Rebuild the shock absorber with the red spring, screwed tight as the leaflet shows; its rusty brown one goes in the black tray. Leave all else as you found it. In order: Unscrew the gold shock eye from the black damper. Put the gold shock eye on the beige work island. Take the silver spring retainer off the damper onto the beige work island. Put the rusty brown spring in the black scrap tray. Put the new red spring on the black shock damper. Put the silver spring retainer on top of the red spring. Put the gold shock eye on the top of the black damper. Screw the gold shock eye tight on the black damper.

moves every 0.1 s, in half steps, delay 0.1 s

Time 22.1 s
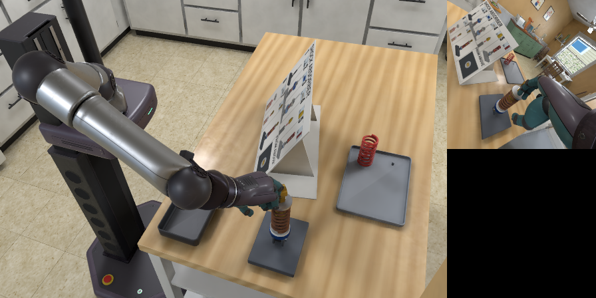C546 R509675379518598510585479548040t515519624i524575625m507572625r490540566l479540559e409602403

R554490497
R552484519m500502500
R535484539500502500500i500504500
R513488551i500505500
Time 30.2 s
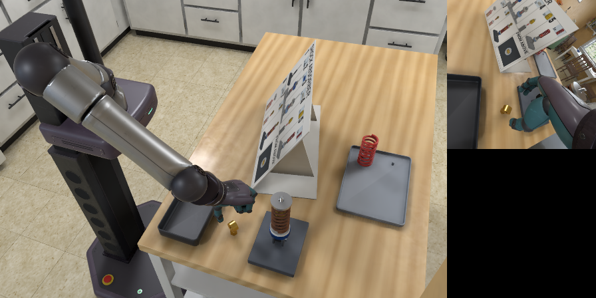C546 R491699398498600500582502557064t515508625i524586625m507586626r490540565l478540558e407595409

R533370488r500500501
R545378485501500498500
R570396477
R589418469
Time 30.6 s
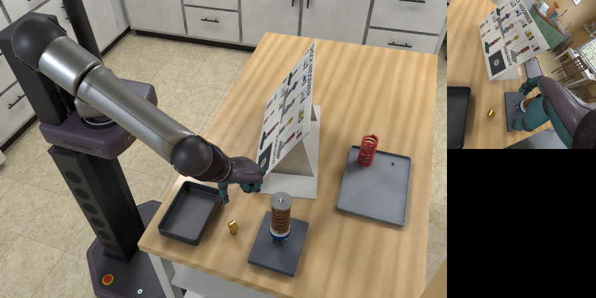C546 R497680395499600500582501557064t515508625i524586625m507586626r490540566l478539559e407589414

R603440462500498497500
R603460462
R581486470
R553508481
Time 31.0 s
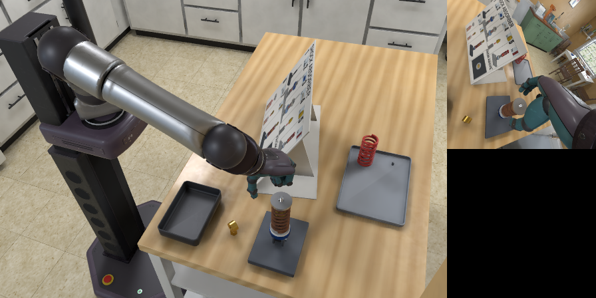C546 R516670388500600500582500558064t515508625i524586625m507586626r490540566l478539559e421596411

R525516492
hold
hold
hold
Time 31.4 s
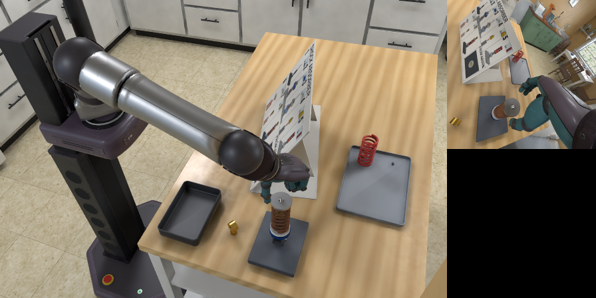C546 R519672387500600500582500558064t515508625i524586625m507586626r490540566l478539559e424598410

R500510500
R500522500
R499534502
R499538502
R499536502
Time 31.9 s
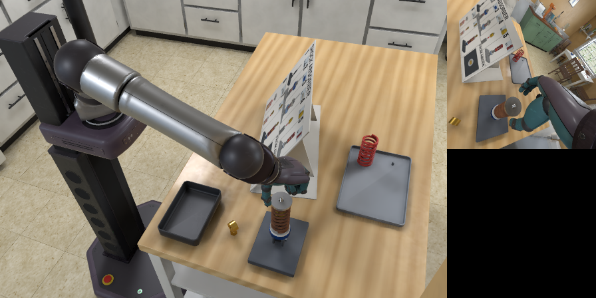C546 R520675387500600500582500558064t515508625i524586625m507586626r490540566l478539559e425599409

R499532502
R499520502
R497510503
hold
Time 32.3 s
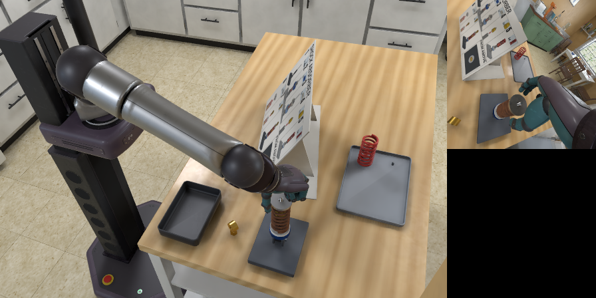C546 R520681387500600500582500558064t515508625i524586625m507586626r490540566l478539559e425601408

hold
R499498502
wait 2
Rt500511500i500487501m500488500
hold
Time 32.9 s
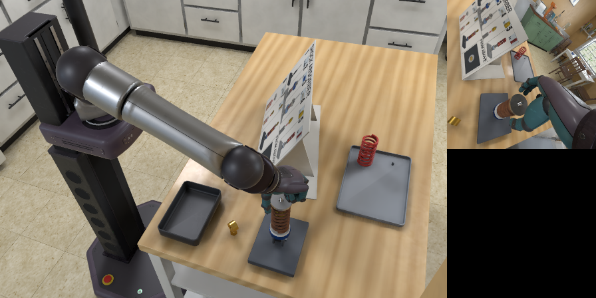C546 R520681387500600500582500558058t515510625i524583625m507583626r490540566l478539559e425602408

Rt500511500i500488500m500488500
Rt500498499i500498499
Rt500505499i499495499m499498499r500500499
Rt501513498i499493499m499495498r500500497l501500498
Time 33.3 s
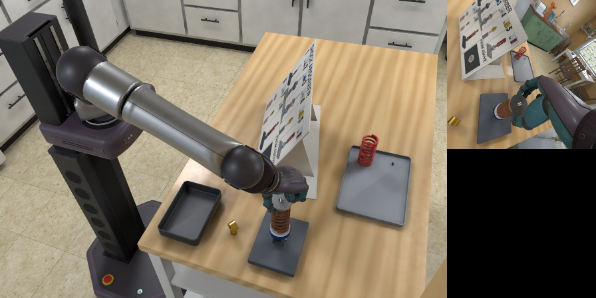C546 R520681387500600500582500558046t515514624i524575626m507575626r490540566l478539559e425602408

Rt501519497i499491498m500493497
Rt501517497r500500497l501501497
Rt501518497i499489498m500491498r500500497
Rl501500498
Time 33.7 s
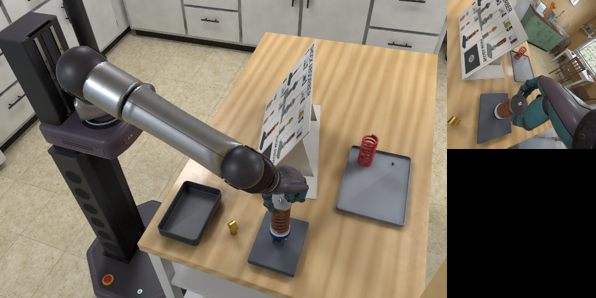C546 R520681387500600500582500558043t515517624i524574625m507574625r490540562l479540556e425602408

R499492502r500500497l500500498
R497482500l500500498
R497466500
R497452500r500501497l500501498
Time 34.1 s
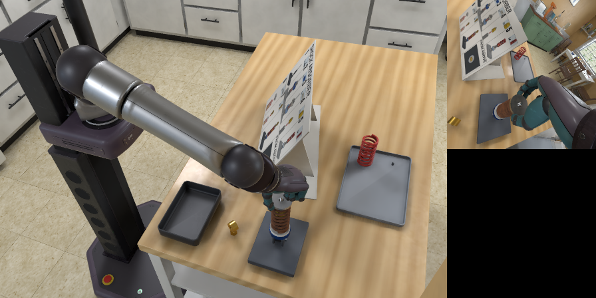C546 R520680387500600500582500558042t515516624i524574625m506574626r490540559l479540554e425601408

R506448499500506500500
R520452501500518500500
R540472499500536500500r500501499l500501498
R558492498500552500500
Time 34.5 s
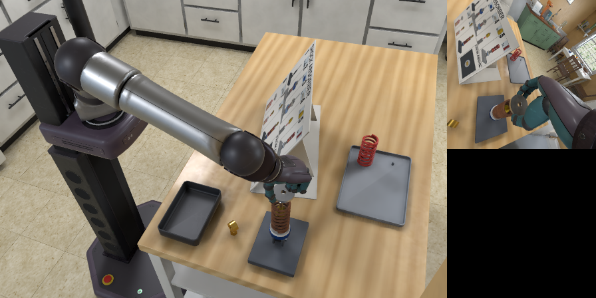C546 R522672387500600500586500550042t515516624i524573625m506574626r490541557l478541552e426598411

R569510497500562500500
R575520496498566499500r500502499
R578524496498568499500
R576524495498570499500
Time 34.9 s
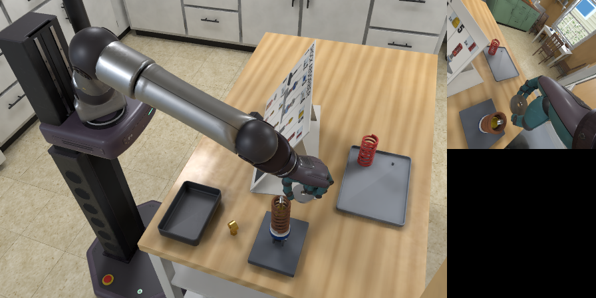C546 R533674386500600500598500520042t515516624i524573625m506574626r490543556l478542551e431596415

R576526495498570499500
R576532495498570499500
R576544495498570499500
R576560495498568499500
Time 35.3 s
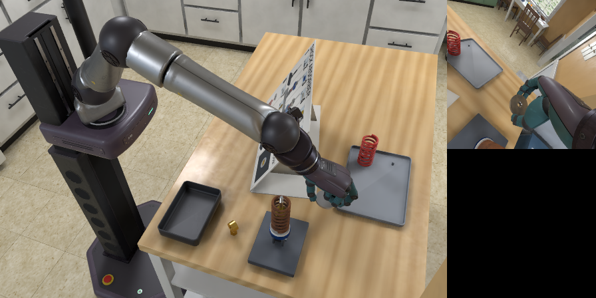C546 R548680384500600501597501474042t515516624i524573625m506574626r490543556l478542550e447598427

R573578495498566499500
R568600496497560500500
R557616497497550500500
R542628498497538500500
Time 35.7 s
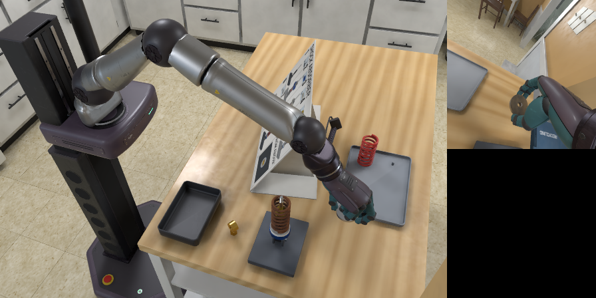C546 R560695384500600501581501442042t515516624i524573625m506574626r490543556l478542550e465609438

R527630499498526499500
R514626498498516499500
R506606499498510499500
R501578498
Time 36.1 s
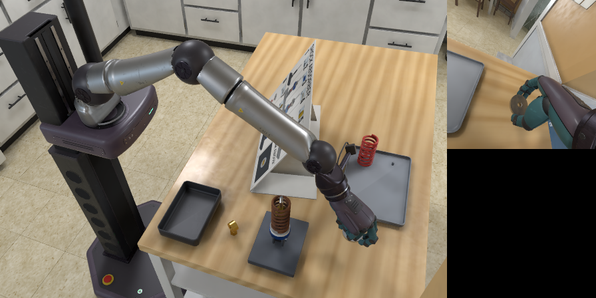C546 R564714383500600501574500433042t515516624i524573625m506574626r490543556l478542550e473621441

R500552500
R497534500
R497524500
R497516500
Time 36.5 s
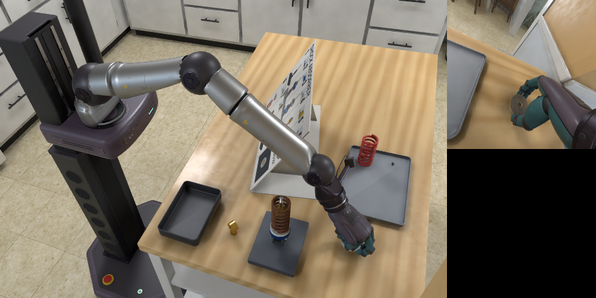C546 R565724383500600500573500432042t515516624i524573625m506574626r490543556l478542550e476629441

R497510500
R497506500
R497506500
hold
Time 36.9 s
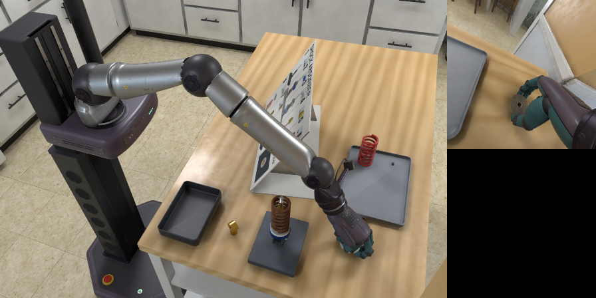C546 R564726383500600500573500432042t515516624i524573625m506574626r490543556l478542550e477631441

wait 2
R497500500500502500500t500509499i499495499m500496499
R497500500500504500500t500501500i500500501m500499500
Rt500498500i500502500m500502500
R497498500500504500500t500497500i500504500m500505500
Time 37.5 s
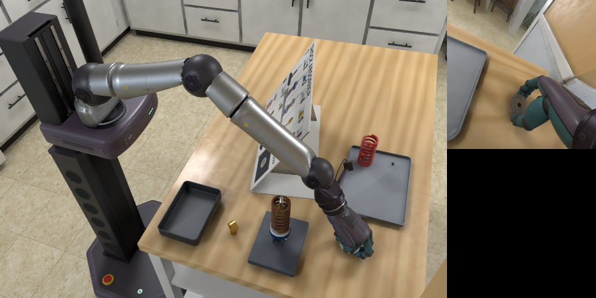C546 R565726383500600500572500431044t515515624i524574626m506574625r490543556l478542550e477631442

R497488500t500491500i500513500m500512500r500499502l500499501
R498474499t500491500i500515500m500514500r500496504l501498505
R498448499t500496500i500509500m500509500r500499505l500499504
R496424499i500501500m500502500r500499503l500500504
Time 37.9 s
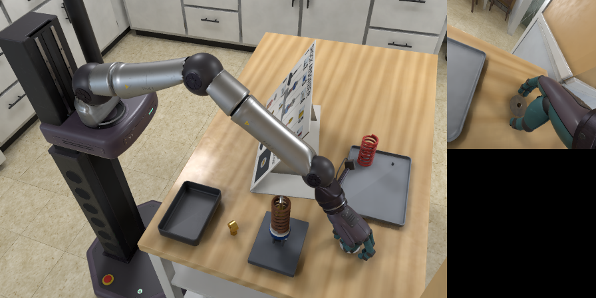C546 R565725383500600500571500430063t515507625i524585626m506585626r490542558l478541552e477630442

R490398500500502500500i500498500r500501504l501499504
R480380502500504500500t500501500m500498500
R469372503500510500500r500500503l501499503
R455374505500514500500
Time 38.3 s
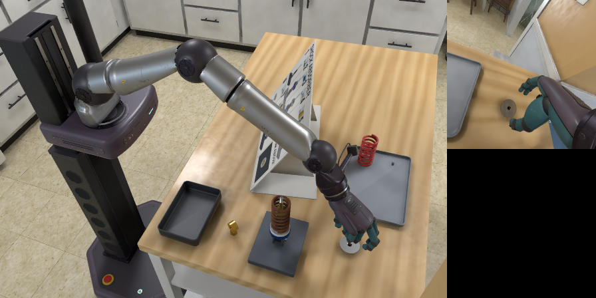C546 R563710383500600500570500429065t515507624i524587626m506587626r490541563l479539558e474620444

R437382505500520500500r500500502
R421392508502526501500r500499501
R404404507502532501500r500499501
R394416510502536501500
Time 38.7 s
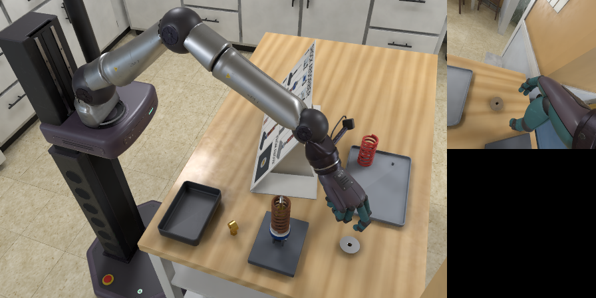C546 R552688384501600500561499421064t515507624i524586626m506586625r490541565l479539559e465600453

R386428511499538502500
R383434511499540502500
R384440510499538502500
R391446507502536501500
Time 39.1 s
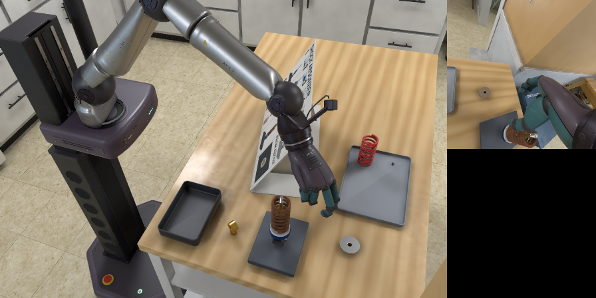C546 R534675386501600499542499409064t515507624i524586626m506586625r490540566l479539559e455589465

R415472506502528501500
R443498503502520501500
R470512502
hold
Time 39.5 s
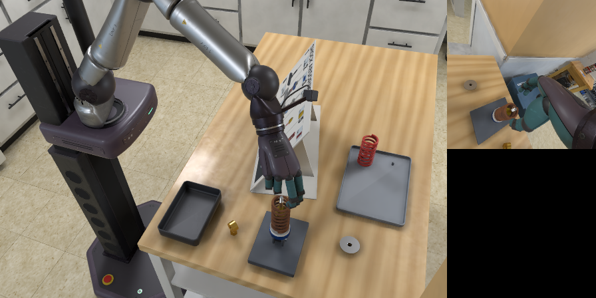C546 R520671387501600500527500404064t515507624i524586626m506586625r490540566l479539559e451585470

hold
hold
hold
R498510499t500503500m500498500
R498524499t501513500i499495500m500493499r500500498l500500499
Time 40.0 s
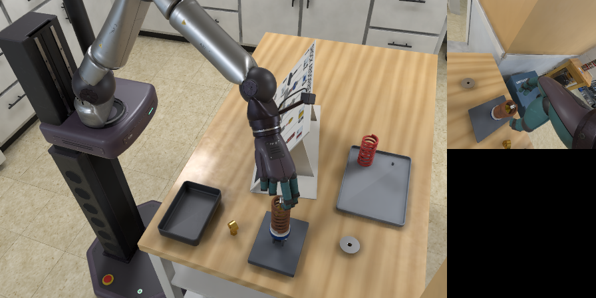C546 R519672387500600500526500403064t515507624i524586626m506586625r490540566l479539559e451585470

R498536499t500505500i500498500m500497500r499500500l500500501
R497538500t500498500m500501500r500500501l500500501
R497538500
R497538500
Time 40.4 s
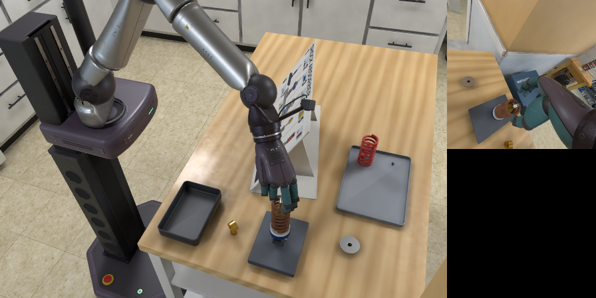C546 R520678387500600500526500403057t515512625i524584626m506583625r490540566l479539560e454587470

R497536500
R497532500
R497522500
hold
